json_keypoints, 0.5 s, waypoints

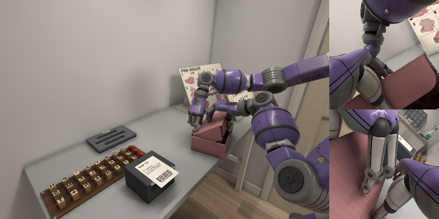R 554 33 65, 2 0 -100, -18 98 0, 66, tips 14 -8 124, 15 101 125, 6 44 74, -10 40 66. L 494 -6 105, 44 -6 -90, -90 -6 -44, 78, tips 12 31 112, 21 -64 128, 4 -60 125, -12 -60 121. Base. Camera 252 672 449, 56 -73 -39, -79 -61 1
{"right": {"points": [551.7, 32.4, 184.6, 561.1, -9.7, 64.7, 545.9, 74.9, 64.6], "thumb": [14.5, -8.4, 124.1], "index": [14.5, 101.3, 125.1], "middle": [6.2, 43.7, 74.5], "ring": [-9.8, 39.8, 66.4]}, "left": {"points": [440.9, 1.2, 213.0, 449.4, -9.0, 84.0, 537.7, -3.3, 126.8], "thumb": [12.3, 31.3, 112.5], "index": [21.4, -64.3, 127.8], "middle": [4.1, -59.7, 124.7], "ring": [-12.1, -59.8, 121.3]}, "base": [0.0, 0.0, 0.000]}

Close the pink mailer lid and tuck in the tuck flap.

{"right": {"points": [551.9, 32.4, 184.0, 561.1, -9.9, 64.0, 545.9, 75.0, 64.0], "thumb": [14.9, -8.3, 124.2], "index": [15.0, 101.5, 125.1], "middle": [6.2, 43.8, 74.6], "ring": [-9.9, 39.8, 66.5]}, "left": {"points": [450.9, 2.5, 205.8, 451.5, -9.8, 78.8, 533.1, -4.3, 108.3], "thumb": [12.0, 28.9, 114.2], "middle": [4.2, -56.3, 125.2], "ring": [-13.2, -60.0, 121.4]}, "base": [-0.1, 0.0, 0.000]}
